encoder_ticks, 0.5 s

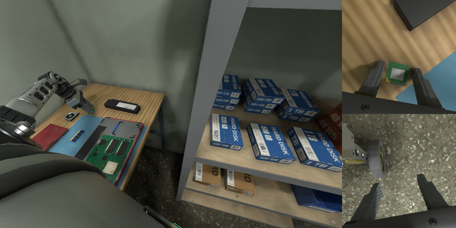R joints -39 1 10 54 -145 8 -50, -37 -280 498, 15 -5 -99, 15 -99 8, 60. L joints 5 63 13 47 -103 81 -81, 332 662 868, 27 -19 -94, -57 -82 0, 47. Torso joints 476. Base. Head 28 47. Camera 111 38 1349, 60 32 -73, 47 -88 0
1609,2056,2160,2657,395,2140,1479,60,2105,2769,2199,2580,879,2970,1131,47,476,0,0,2048,2366,2583

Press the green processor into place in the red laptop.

1609,2055,2162,2659,393,2141,1478,60,2119,2764,2188,2565,876,2963,1121,24,476,0,0,2048,2366,2583
